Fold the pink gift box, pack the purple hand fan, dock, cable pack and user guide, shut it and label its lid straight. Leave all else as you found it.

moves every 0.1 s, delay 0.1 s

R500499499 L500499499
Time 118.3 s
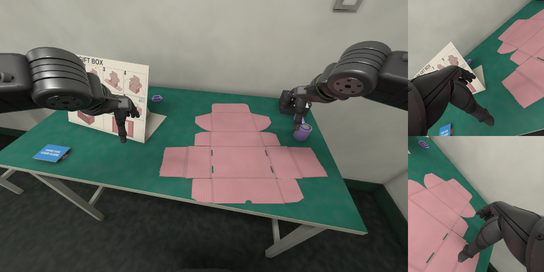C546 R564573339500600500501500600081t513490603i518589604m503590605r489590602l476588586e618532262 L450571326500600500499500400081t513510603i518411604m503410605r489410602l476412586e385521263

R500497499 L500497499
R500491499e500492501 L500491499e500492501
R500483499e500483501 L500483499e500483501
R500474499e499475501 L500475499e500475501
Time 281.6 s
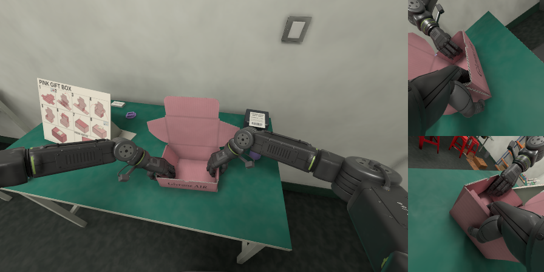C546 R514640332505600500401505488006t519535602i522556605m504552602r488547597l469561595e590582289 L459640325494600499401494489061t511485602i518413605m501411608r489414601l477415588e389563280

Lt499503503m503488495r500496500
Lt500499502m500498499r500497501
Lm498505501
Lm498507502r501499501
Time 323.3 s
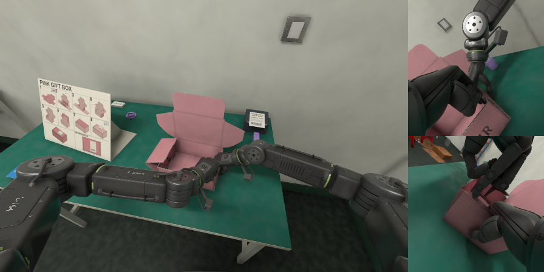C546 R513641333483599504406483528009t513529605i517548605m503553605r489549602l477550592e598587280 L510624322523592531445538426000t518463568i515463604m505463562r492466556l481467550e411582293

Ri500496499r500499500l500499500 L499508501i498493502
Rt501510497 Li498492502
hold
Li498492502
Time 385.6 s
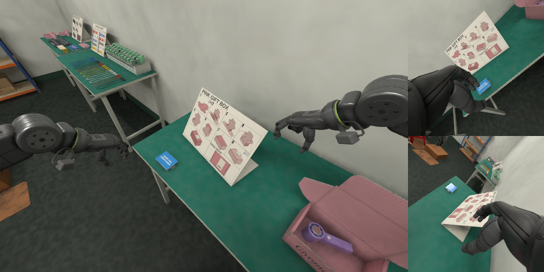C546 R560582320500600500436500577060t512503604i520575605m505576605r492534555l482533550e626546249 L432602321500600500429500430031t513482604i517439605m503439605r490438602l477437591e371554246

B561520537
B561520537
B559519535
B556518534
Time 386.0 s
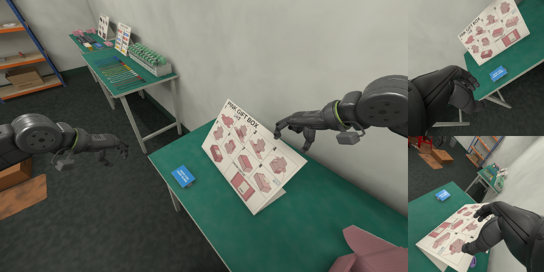C546 R560582320500600500436500577060t512503604i520575605m505576605r492534555l482533550e626546248 L432602321500600500429500430031t513482604i517439605m503439605r490438602l477437591e371554245

B553516532
B549515529
B544513526
B537512522
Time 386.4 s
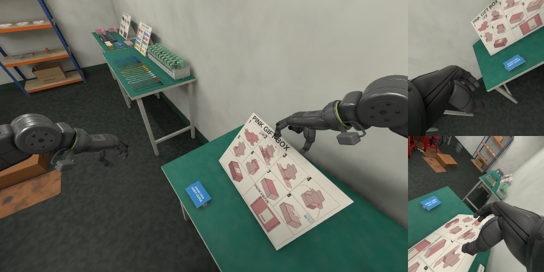C546 R560581320500600500436500577060t512503604i520575605m505576605r492534555l482533550e626546248 L432602320500600500429500430031t513482604i517439605m503439605r490438602l477437591e371554244

B531510518
B524507514
B517505510
B509503506
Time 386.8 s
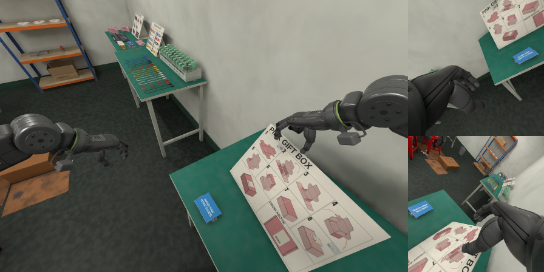C546 R560581319500600500436500577060t512503604i520575605m505576605r492534555l482533550e627546247 L432602320500600500429500430031t513482604i517439605m503439605r490438602l477437591e372554244

hold
hold
hold
hold
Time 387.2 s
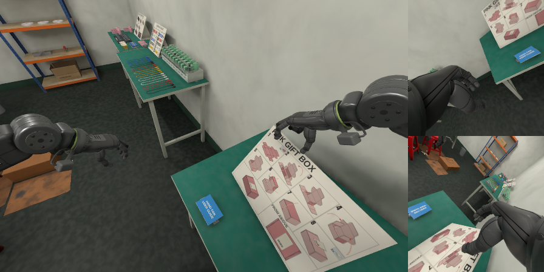C546 R560581320500600500436500577060t512503604i520575605m505576605r492534555l482533550e626546249 L432602321500600500429500430031t513482604i517439605m503439605r490438602l477437591e371554246

hold
hold
hold
hold
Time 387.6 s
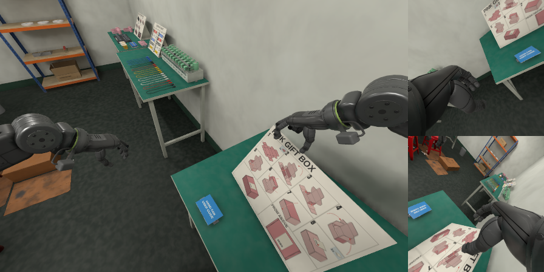C546 R560582320500600500436500577060t512503604i520575605m505576605r492534555l482533550e626546249 L432602321500600500429500430031t513482604i517439605m503439605r490438602l477437591e371554245

R522499501501499500500i500499500
R545498505501497499500t501506500i499496500m500497499
R562499508501496499500t500502500i500499500m501499500
R566499508501496499500
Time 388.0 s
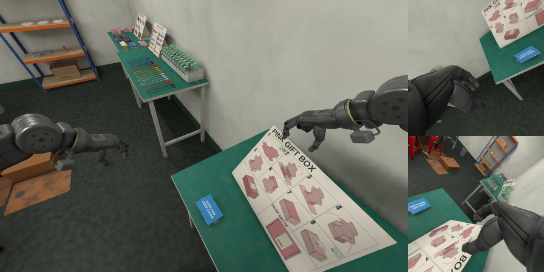C546 R572581322501600501434500575055t513506604i520573605m505574605r492534555l482533550e628549243 L432602321500600500429500430031t513482604i517439605m503439605r490438602l477437591e371554245

R565501507501496499500
R564504505502496498500t500499500
R562510502502496498500
R561518498502496497500
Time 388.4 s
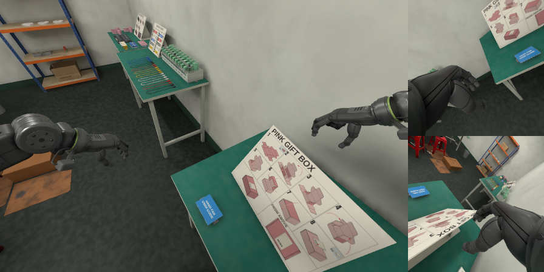C546 R595583324501600503430499572057t512505604i520574605m506575605r492534555l482533550e628551237 L432602321500600500429500430031t513482604i517439605m503439605r490438602l477437591e371554245

R557528493502496497500
R551537488502495497500
R544544484502495498500
R537548481501495498500
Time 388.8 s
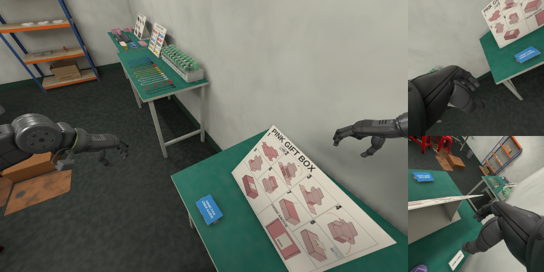C546 R613595321503600505426499567057t512505604i520574605m506575605r492534555l482533550e629553231 L432602321500600500429500430031t513482604i517439605m503439605r490438602l477437591e371554245

R532552480501496498500
R529554481501496498500
R526557482502496498500
R522558484502496498500
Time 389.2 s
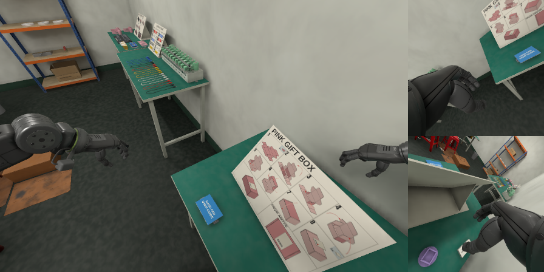C546 R624614315505600507423499563057t512505604i520574605m506575605r492534555l482533550e629555228 L432602321500600500429500430031t513482604i517439605m503439605r490438602l477437591e371554246

R518560486502496498500
R515561488501496498500
R514562489501496498500
R512559490501497498500
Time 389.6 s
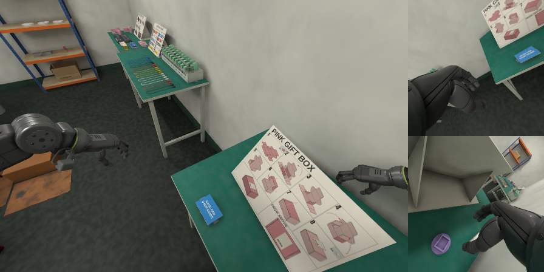C546 R630636311506599509419499559057t512505604i520574605m506575605r492534555l482533550e628556234 L432602321500600500429500430031t513482604i517439605m503439605r490438602l477437591e371554246

R508541493501498498500
hold
R500504498
hold
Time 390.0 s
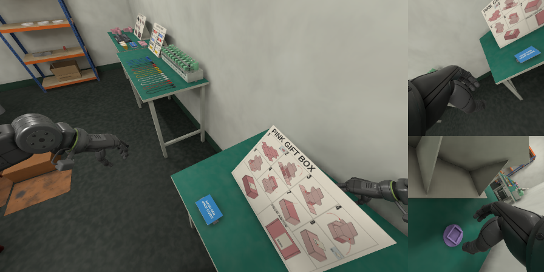C546 R633647309507599510418500558057t512505604i520574605m506575605r492534555l482533550e628558239 L432602321500600500429500430031t513482604i517439605m503439605r490438602l477437591e371554245

hold
hold
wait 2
R498499500
hold
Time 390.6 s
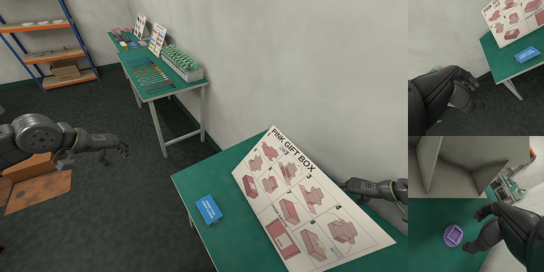C546 R632647309507599510418500558057t512505604i520574605m506575605r492534555l482533550e628558239 L432602321500600500429500430031t513482604i517439605m503439605r490438602l477437591e371554245

hold
hold
R500516501501499500500
R500532502501498500500
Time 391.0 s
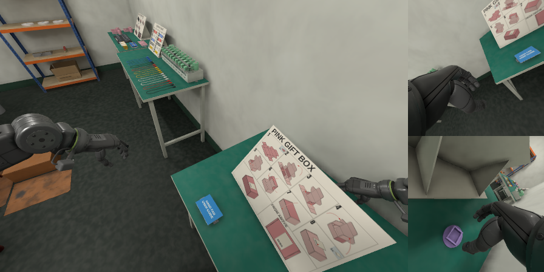C546 R632647309507599510418500558057t512505604i520574605m506575605r492534555l482533550e628559240 L432602321500600500429500430031t513482604i517439605m503439605r490438602l477437591e371554246

R500542502
R499539502
R499532499
R499524497
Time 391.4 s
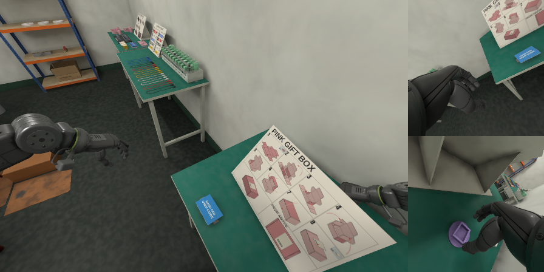C546 R632661310506599510417500556057t512505604i520574605m506575605r492534555l482533550e625567248 L432602321500600500429500430031t513482604i517439605m503439605r490438602l477437591e371554245

R499514497
hold
R500501500
hold
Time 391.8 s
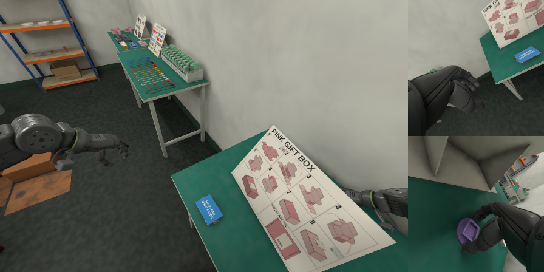C546 R632666310507599510417500556057t512505604i520574605m506575605r492534555l482533550e624571249 L432602321500600500429500430031t513482604i517439605m503439605r490438602l477437591e371554245

hold
R499498499t500503500i500496500m500497500
R499497499t500505500i500494500m500495500
Ri500494500
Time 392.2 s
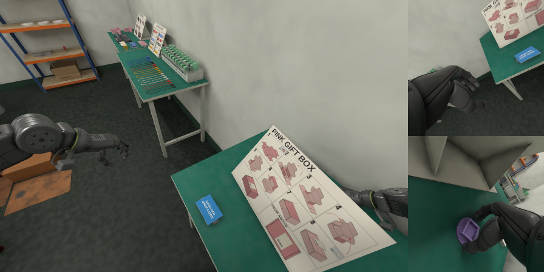C546 R632666310507599510417500556055t512506604i520572605m506573605r492534555l482533550e624570248 L432602321500600500429500430031t513482604i517439605m503439605r490438602l477437591e371554245

R500498499t500505500i500494500m500495500
Rt500504500i500495500m500495500
Rt500504500i500495500m500495500
Rt500504500i500495500m500495500
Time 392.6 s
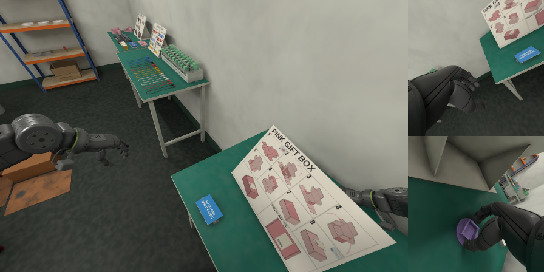C546 R632665310507599510417500556042t513511605i520565605m506567605r492534555l482533550e624570248 L432602321500600500429500430031t513482604i517439605m503439605r490438602l477437591e371554245

Rt500504500i500496500m500495500
Rt500504500i500495500m500495500
Rt500499500i499501500m500495500
Rt500503500i499499500m500498500
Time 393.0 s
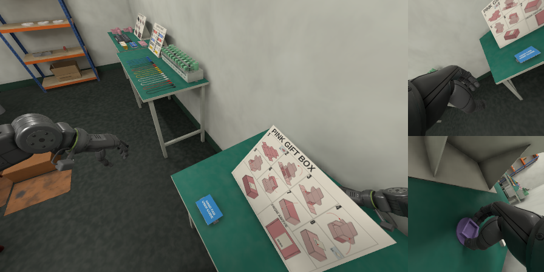C546 R632665310507599510417500556036t512513605i521562605m506562606r492534555l482533550e624570248 L432602321500600500429500430031t513482604i517439605m503439605r490438602l477437591e371554245

Rt501511498i499496499m499496498r500500499l500500499
Rt502520496i499491498m499493497r500500497l501500498
R500498499t502521495i499491498m499491497
R499494499t501521495i499489498m500490497l501500498
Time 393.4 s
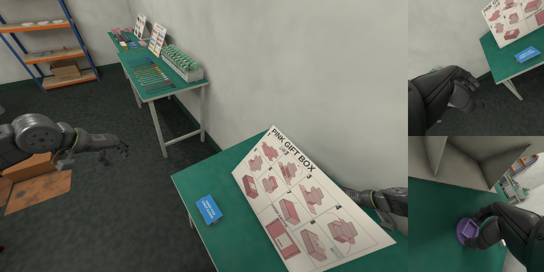C546 R632665310507599510417500556034t513515604i520561605m505561605r492534554l482533549e624570248 L432602321500600500429500430031t513482604i517439605m503439605r490438602l477437591e371554245

R499485499t501520496r500500498l501500498e504494491
R499468499r500500498e508484483
R499450499r500500498l500500498e510475475
R498439501500501500500
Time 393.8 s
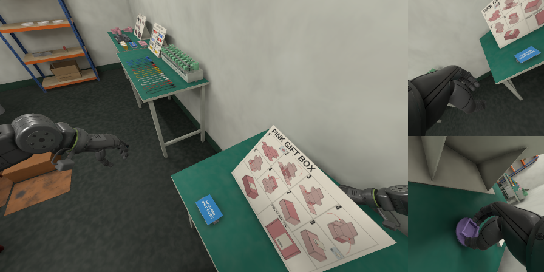C546 R632658310507599510417500556034t512515604i520561605m506561605r492534551l483533546e626565242 L432602321500600500429500430031t513482604i517439605m503439605r490438602l477437591e371554245

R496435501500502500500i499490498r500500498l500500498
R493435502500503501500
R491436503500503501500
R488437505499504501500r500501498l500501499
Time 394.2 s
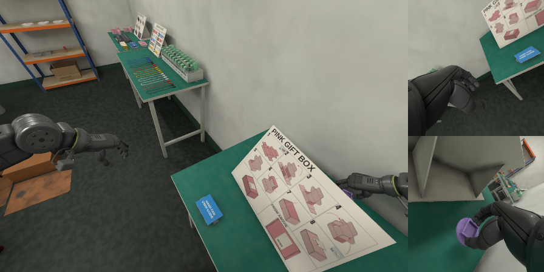C546 R630636311508599510419500559034t512515604i520561605m506561605r492534549l482533544e629555233 L432602321500600500429500430031t513482604i517439605m503439605r490438602l477437591e371554246

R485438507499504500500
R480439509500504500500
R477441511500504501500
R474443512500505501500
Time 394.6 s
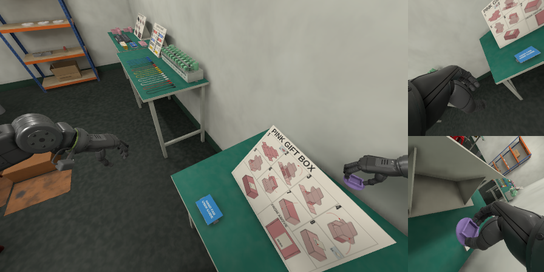C546 R625614314508599510422501562034t512515604i520561605m506561605r492535548l482534544e629550227 L432602321500600500429500430031t513482604i517439605m503439605r490438602l477437591e371554246

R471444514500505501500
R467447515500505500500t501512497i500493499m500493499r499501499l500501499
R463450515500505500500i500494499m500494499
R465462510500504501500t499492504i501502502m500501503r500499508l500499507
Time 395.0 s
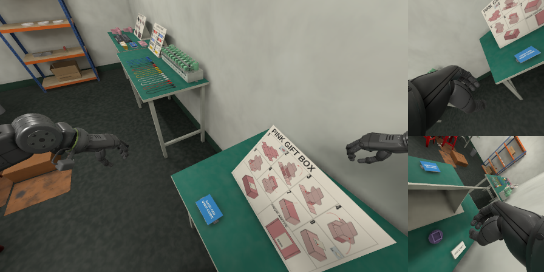C546 R614594319509599509426501567002t514536600i519550603m505550602r492535547l482534543e629549229 L432602321500600500429500430031t513482604i517439605m503439605r490438602l477437591e371554246

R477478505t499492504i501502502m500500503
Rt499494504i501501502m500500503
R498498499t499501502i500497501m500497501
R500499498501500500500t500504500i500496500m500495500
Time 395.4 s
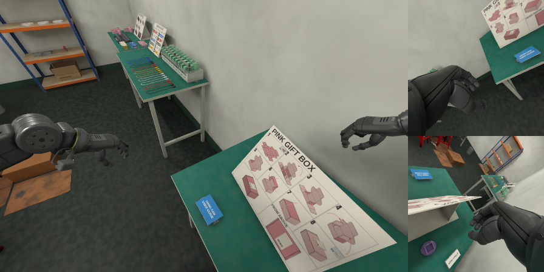C546 R607587321508599508428500569008t513529604i520550605m505549605r492534555l482533550e629549230 L432602321500600500429500430031t513482604i517439605m503439605r490438602l477437591e371554245

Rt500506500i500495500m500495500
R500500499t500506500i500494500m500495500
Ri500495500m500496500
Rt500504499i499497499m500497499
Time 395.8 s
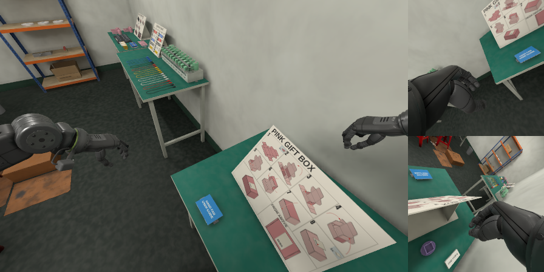C546 R607587321509599509428500569000t513535605i520545606m505544606r492534556l482533550e629549230 L432602321500600500429500430031t513482604i517439605m503439605r490438602l477437591e371554246

R508508502499503501500t500499499i500503500m500503500
R520521507498508503500t500485501i502517502m500515501
R529533510497512504500t500472500i501525501m501525501
R533540512497513505500t500471500i500523500m500526500
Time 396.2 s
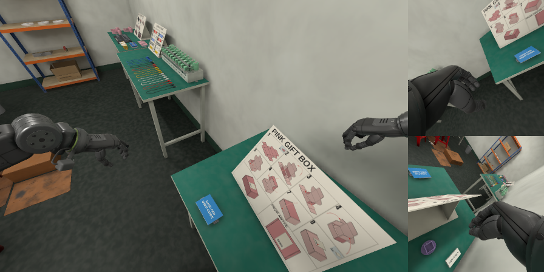C546 R611591323507600507432499573010t513529605i521552607m505551606r492534556l482533550e629550231 L432602321500600500429500430031t513482604i517439605m503439605r490438602l477437591e371554246

R530544510497513504500i499517498m500519499
R524547507497513504500
R516550503497512503500
R509552500497510503500
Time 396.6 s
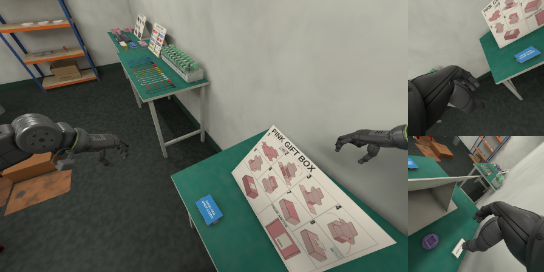C546 R621607326501600502444499583056t513505605i520573606m506574606r492534556l482533550e628554235 L432602321500600500429500430031t513482604i517439605m503439605r490438602l477437591e371554245

R503553498498509502500
R499553496498508502500
R495553494499506502500
R492553493499504501500
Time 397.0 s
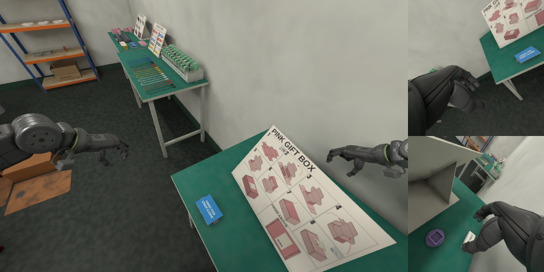C546 R622626326498600499453500589058t513504605i520574605m506574606r492534556l482533550e628558238 L432602321500600500429500430031t513482604i517439605m503439605r490438602l477437591e371554245

R489551492500503500500
R487550492
R489538493
hold
